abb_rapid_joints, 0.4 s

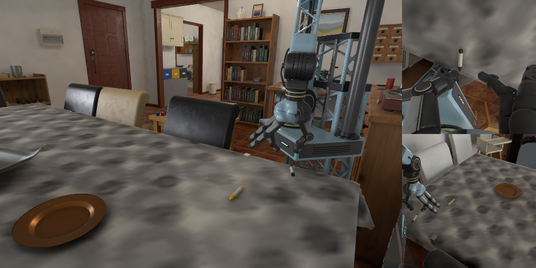R joints -15 -1 42 142 -1 46 78, 244 273 96, -4 -11 -99, 94 -35 0, 41, tips 0 -34 175, 30 123 159, 0 31 178, -30 123 159. Torso joints 322. Camera 687 977 393, -18 -93 -31, -98 18 1
MoveAbsJ [-15.2,-1.2,41.6,141.7,-1.0,45.6,77.8], vmax, fine, tool0;
g_MoveTo 41.3;
Set_thumb [0.0,-33.9,175.5];
Set_index [30.3,122.7,158.8];
Set_middle [0.0,30.7,177.8];
Set_ring [-30.3,122.7,158.8];
Set_torso [321.7];

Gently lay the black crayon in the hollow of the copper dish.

MoveAbsJ [-17.8,3.4,43.7,144.3,-3.7,39.7,88.8], vmax, fine, tool0;
g_MoveTo 41.9;
Set_thumb [0.0,-33.7,175.7];
Set_index [30.3,125.7,155.8];
Set_middle [0.0,31.7,177.9];
Set_ring [-30.3,125.7,155.8];
